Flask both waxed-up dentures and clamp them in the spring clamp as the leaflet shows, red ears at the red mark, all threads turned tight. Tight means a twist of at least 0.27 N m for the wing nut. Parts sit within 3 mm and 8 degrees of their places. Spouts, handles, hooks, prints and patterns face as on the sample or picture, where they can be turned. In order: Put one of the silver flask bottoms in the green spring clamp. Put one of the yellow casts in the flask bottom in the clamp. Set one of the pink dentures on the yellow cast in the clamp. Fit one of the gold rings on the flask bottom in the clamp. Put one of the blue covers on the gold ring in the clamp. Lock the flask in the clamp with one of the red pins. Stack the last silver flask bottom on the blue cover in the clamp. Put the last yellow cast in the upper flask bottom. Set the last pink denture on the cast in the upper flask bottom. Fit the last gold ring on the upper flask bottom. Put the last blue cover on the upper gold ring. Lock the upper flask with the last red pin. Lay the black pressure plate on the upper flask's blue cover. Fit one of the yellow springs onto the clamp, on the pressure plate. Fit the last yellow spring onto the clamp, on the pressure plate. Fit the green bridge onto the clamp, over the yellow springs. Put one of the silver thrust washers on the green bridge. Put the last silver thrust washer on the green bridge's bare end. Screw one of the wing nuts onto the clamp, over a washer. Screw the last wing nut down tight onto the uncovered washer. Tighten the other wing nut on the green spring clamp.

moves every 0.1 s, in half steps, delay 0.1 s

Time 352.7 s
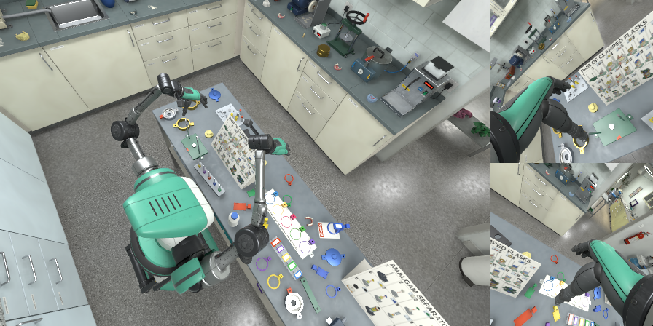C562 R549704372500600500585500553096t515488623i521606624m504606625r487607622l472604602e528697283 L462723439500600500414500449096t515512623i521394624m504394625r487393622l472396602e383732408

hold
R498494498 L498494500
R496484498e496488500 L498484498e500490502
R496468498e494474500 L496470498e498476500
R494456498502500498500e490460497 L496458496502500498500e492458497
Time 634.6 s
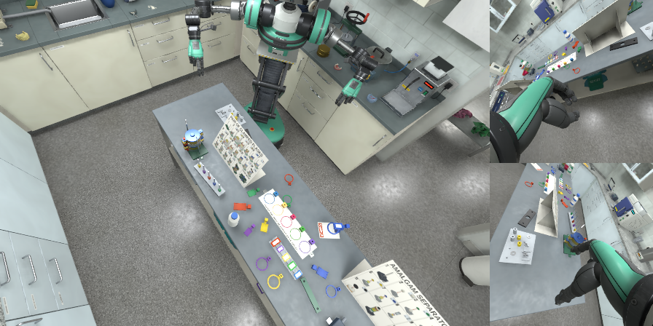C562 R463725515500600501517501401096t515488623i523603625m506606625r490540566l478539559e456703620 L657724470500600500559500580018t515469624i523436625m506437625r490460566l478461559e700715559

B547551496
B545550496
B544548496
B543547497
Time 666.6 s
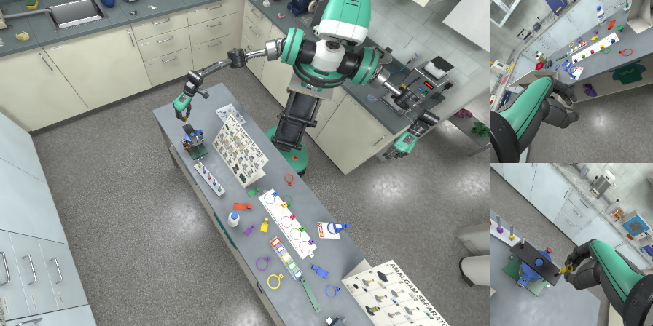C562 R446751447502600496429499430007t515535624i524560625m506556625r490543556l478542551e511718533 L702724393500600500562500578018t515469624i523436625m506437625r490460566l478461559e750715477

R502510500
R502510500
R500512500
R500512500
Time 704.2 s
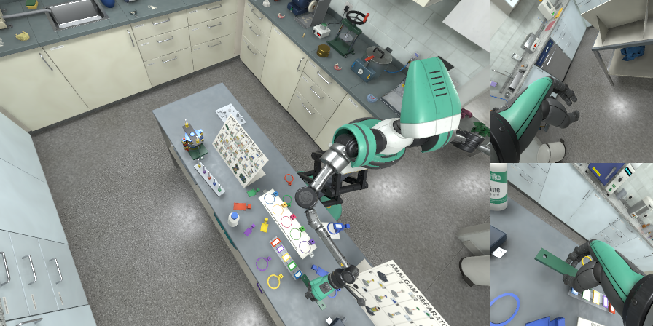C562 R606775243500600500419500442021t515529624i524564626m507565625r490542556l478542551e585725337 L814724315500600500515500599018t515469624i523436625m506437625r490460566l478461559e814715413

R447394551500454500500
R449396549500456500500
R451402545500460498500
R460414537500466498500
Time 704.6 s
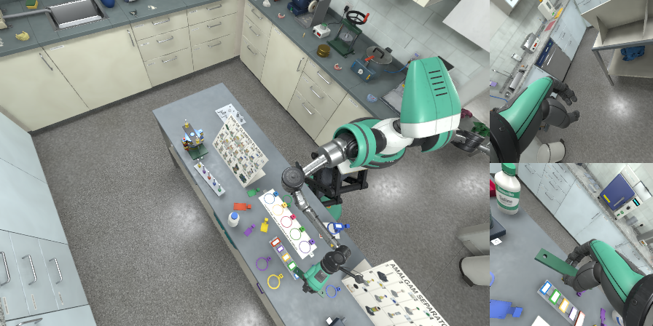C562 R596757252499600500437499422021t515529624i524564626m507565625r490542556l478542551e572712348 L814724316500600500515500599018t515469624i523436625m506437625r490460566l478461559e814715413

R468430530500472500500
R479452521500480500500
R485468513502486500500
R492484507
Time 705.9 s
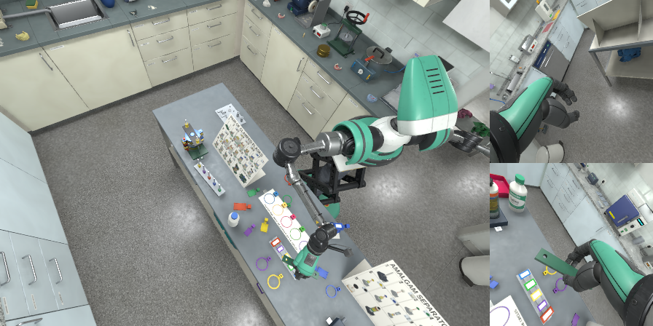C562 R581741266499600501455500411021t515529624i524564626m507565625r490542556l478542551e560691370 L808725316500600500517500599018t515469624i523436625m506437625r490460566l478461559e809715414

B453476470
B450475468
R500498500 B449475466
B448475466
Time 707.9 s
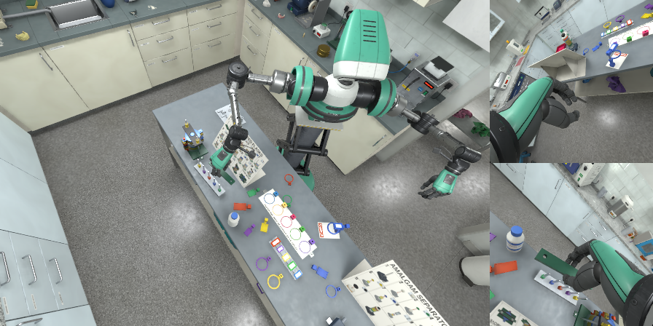C562 R496741368500600500429500429021t515529624i524564626m507565625r490542556l478542551e509691472 L728724346500600500547500588018t515469624i523436625m506437625r490460566l478461559e760715437

B461466470
B461465470
B463466471
B465469473
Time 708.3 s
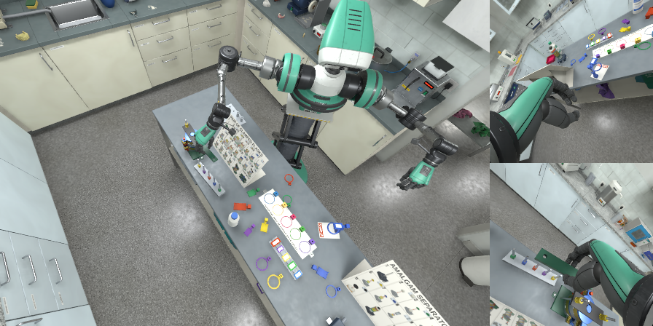C562 R476741398500600500424500435021t515529624i524564626m507565625r490542556l478542551e497691500 L704724356500600500554500584018t515469624i523436625m506437625r490460566l478461559e744715444

B468472475
B473476479
B478480483
B483485487
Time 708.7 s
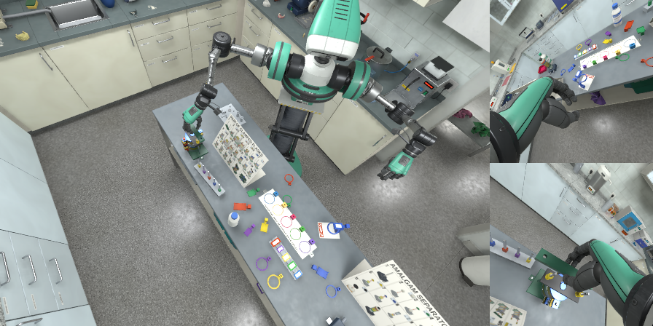C562 R459741427500600500419500442021t515529624i524564626m507565625r490542556l478542551e488691529 L683724367500600499561500580018t515469624i523436625m506437625r490460566l478461559e729715452

B489490491
hold
hold
hold
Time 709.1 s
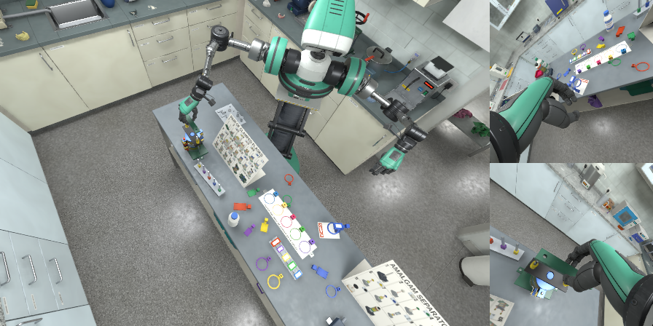C562 R454741435500600500418500443021t515529624i524564626m507565625r490542556l478542551e487691534 L678723370500600499562500578018t515469624i523436625m506437625r490460566l478461559e727715454

hold
hold
hold
hold
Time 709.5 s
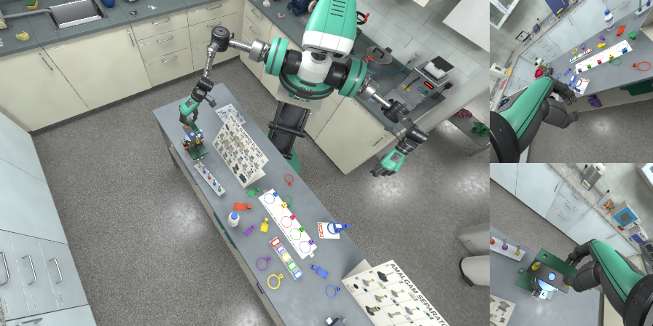C562 R455741434500600500418500443021t515529624i524564626m507565625r490542556l478542551e487691534 L679724369500600500562500578018t515469624i523436625m506437625r490460566l478461559e727715453

hold
hold
hold
R500504500
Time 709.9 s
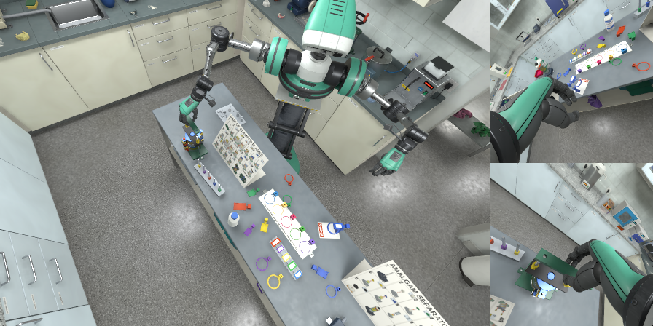C562 R455741434500600500418500443021t515529624i524564626m507565625r490542556l478542551e487691534 L678724369500600500562500578018t515469624i523436625m506437625r490460566l478461559e727715454

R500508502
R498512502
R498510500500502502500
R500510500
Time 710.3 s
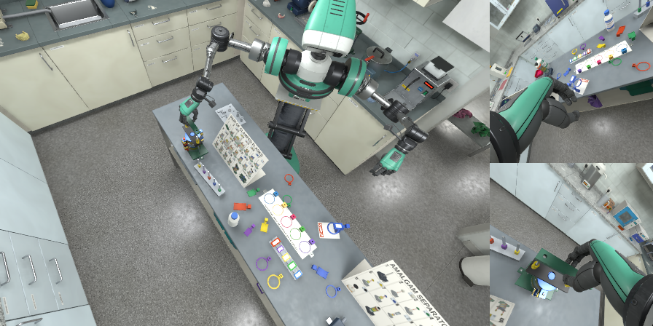C562 R455743434500600500418500443021t515529624i524564626m507565625r490542556l478542551e487691534 L678724370500600500562500578018t515469624i523436625m506437625r490460566l478461559e727715454

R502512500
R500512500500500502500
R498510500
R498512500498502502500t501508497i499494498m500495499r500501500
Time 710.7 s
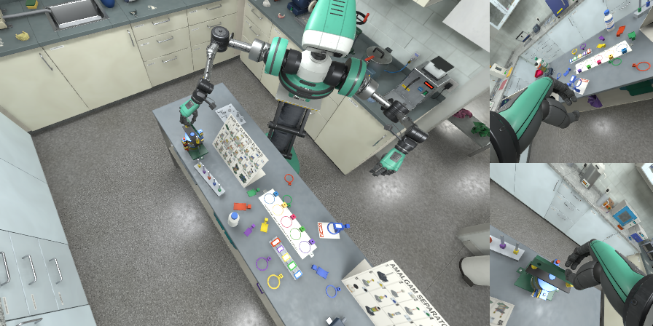C562 R455745434499600500417499444000t517545619i522555623m506556622r490542556l478542551e487692534 L679724370500600500562500578018t515469624i523436625m506437625r490460566l478461559e727715454

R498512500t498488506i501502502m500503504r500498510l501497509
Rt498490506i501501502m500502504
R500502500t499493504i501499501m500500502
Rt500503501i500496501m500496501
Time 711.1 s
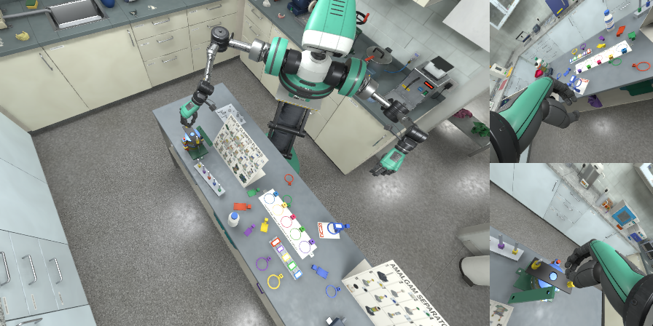C562 R454747434498600499417498445002t515539624i523556625m506557625r490540564l479539558e487692534 L678724370500600500562500578018t515469624i523436625m506437625r490460566l478461559e727715454

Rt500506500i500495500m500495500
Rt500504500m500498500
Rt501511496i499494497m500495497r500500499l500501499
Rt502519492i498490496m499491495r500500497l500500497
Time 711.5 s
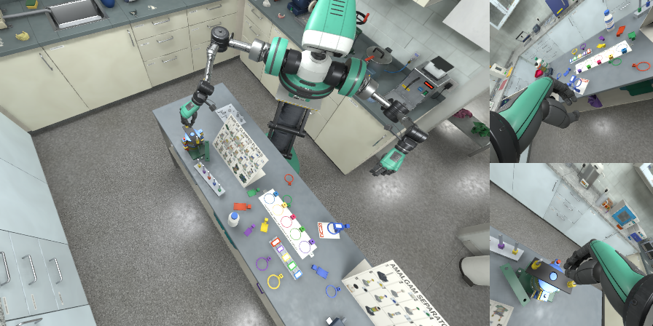C562 R454747434498600499417498445000t515542625i524552626m506552625r490540566l479539560e487692533 L678724370500600500562500578018t515469624i523436625m506437625r490460566l478461559e727715454

Rt502520491i497490496m499491495l501500497
Rt501509496i498495498m500495498r500500497l501501497
Rt501501500i499499500m501499500r500500497l501501497
Rt500501499m500500501r500500497
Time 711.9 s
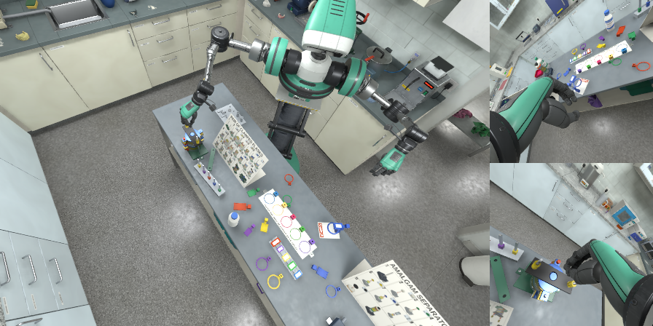C562 R454747434498600499417498445000t515545623i523551625m506551624r490540563l479539557e487692533 L678724370500600500562500578018t515469624i523436625m506437625r490460566l478461559e727715454

R508498497500504500500t500500499i501500500m499501500
R527500492500510500500t500492501i501508501m500509501r500500502l501500501
R553502479500522498500t500482501i502518501m500517501r500500504l500500502
R584506467502536498500t500479501i501520500m501520500r500500504
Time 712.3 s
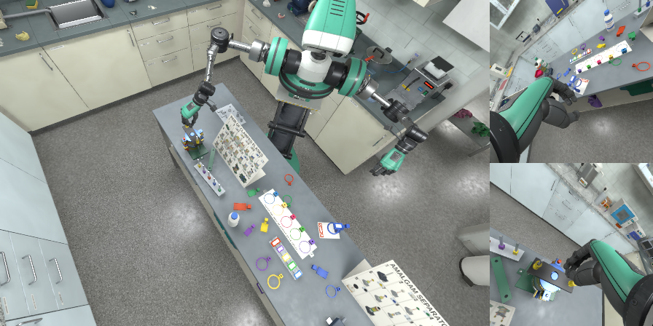C562 R458747433498600499414498449002t515539624i524555626m506557626r490540562l480540555e486696531 L678724370500600500562500578018t515469624i523436625m506437625r490460566l478461559e727715454

R601514454502548498500i499514499r500501503l500500502
R604530439500558498500r500500502e518634369
R595550428500560498500m500502500l500500502
R573574425502556498500i500501500l500500502
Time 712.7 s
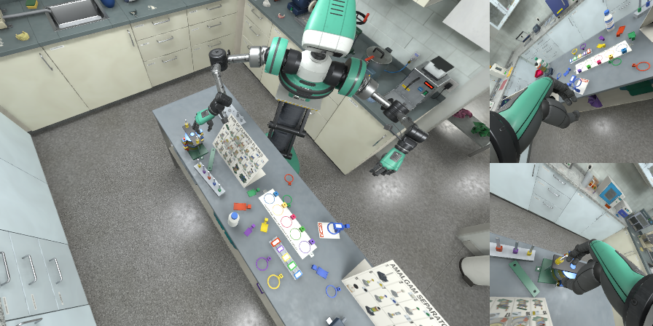C562 R478751423500600499402500482037t515521625i524573625m507573625r490540565l479540558e489721507 L678724370500600500562500578018t515469624i523436625m506437625r490460566l478461559e727715454

R548586439502544500500
R525586461502528500500
R507572482500512500500
R500552496498504500500l500499500
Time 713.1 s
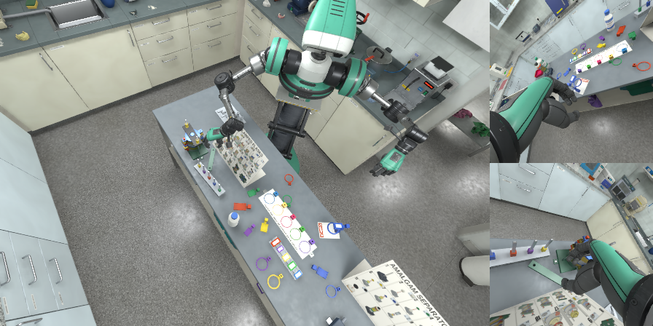C562 R486766412500600501400500509038t515520625i524573625m507574625r490540566l479540559e497730494 L679724369500600500562500578018t515469624i523436625m506437625r490460566l478461559e727715454

R498530500
R500512500500500500500
R500502500
hold
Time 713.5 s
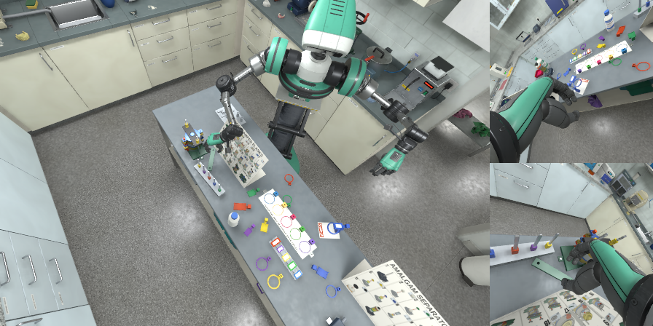C562 R486774412500600500401500511038t515520625i524573625m507574625r490540566l479539559e498733493 L678724370500600500562500578018t515469624i523436625m506437625r490460566l478461559e727715454

hold
Re492486499
Re482466499
Re478454499
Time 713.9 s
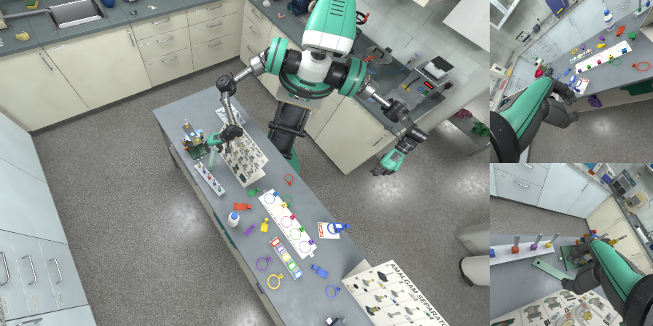C562 R486774412500600500401500511038t515520625i524573625m507574625r490540566l479539559e498732493 L679724370500600500562500578018t515469624i523436625m506437625r490460566l478461559e727715454

Re478450499
Re480450497
Re484452495
R500500500e486454495
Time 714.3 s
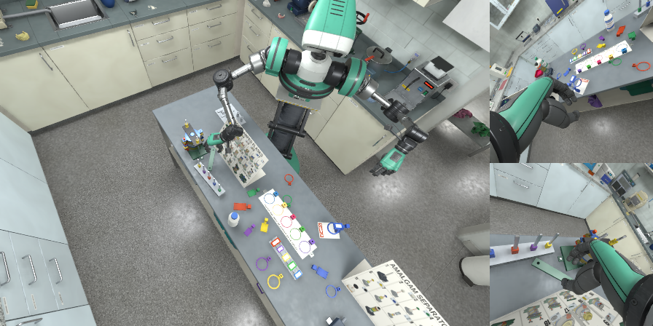C562 R486774412500600500401500510038t515520625i524573625m507574625r490540566l479539559e493720492 L679724370500600500562500578018t515469624i523436625m506437625r490460566l478461559e727715454

Re488452495
Re490454495
Re495458492
Re497458492
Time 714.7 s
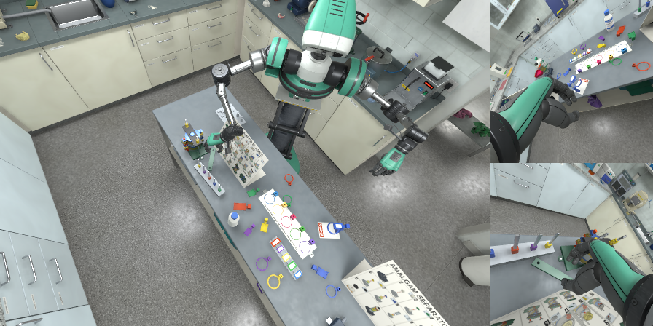C562 R486774411500600500401500510038t515520625i524573625m507574625r490540566l479539559e491711491 L678724370500600500562500578018t515469624i523436625m506437625r490460566l478461559e727715454

R500500502500502498500e497454492
Re499454490
Re501458490
Re505454484
